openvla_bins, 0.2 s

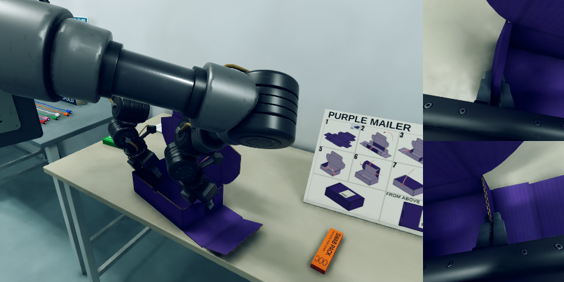R -10 180 809, 30 65 70, 73 32 -60, 3. L -188 109 954, 32 64 70, 71 33 -63, 9. Base. Camera 567, 2 -89 -45

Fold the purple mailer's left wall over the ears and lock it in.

128 128 128 128 128 128 9 128 130 129 127 128 128 14 128 128 128
